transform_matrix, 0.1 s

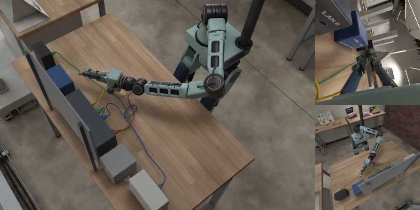R 636 -213 113, 54 -84 -9, 5 -8 100, 12. Base. Camera 1011 785 1451, -34 -41 -85, -79 61 3
matrix: 0.840 0.047 0.540 0.636 0.542 -0.078 -0.837 -0.213 0.003 0.996 -0.090 0.113; gripper: 0.012
base: 0.000 0.000 0.000

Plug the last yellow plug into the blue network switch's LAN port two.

matrix: 0.846 0.033 0.532 0.638 0.533 -0.061 -0.844 -0.226 0.005 0.998 -0.069 0.112; gripper: 0.000
